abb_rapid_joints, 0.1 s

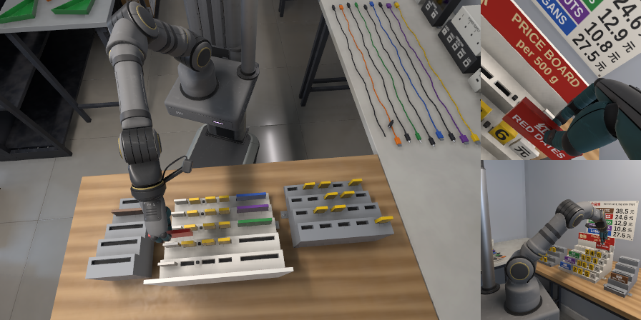R joints 22 38 55 76 -43 39 17, 621 168 1042, 10 4 -99, 93 36 10, 0, tips 13 30 104, 14 46 105, 6 38 53. Torso joints 524. Base. Camera 683 362 1625, -43 -14 -89, -29 96 -1
MoveAbsJ [21.6,38.4,54.8,76.0,-42.7,39.1,17.3], vmax, fine, tool0;
g_MoveTo 0.0;
Set_thumb [12.6,29.9,104.2];
Set_index [13.6,45.8,105.5];
Set_middle [5.7,37.5,53.2];
Set_torso [524.3];
Set_base [0.0,0.0,0.0];

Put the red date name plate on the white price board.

MoveAbsJ [10.6,36.5,50.2,76.2,-46.4,39.7,27.9], vmax, fine, tool0;
Set_thumb [13.1,38.4,101.3];
Set_index [14.6,37.9,102.6];
Set_middle [5.7,37.1,53.4];
Set_base [-0.1,0.1,0.0];
